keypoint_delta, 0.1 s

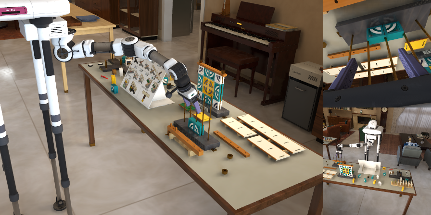R 166 697 1491, 38 90 21, -49 0 87, 81. Base. Camera 883, 1 43 90, 100 -2 0

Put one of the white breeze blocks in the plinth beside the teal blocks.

R498436506502499501494503496
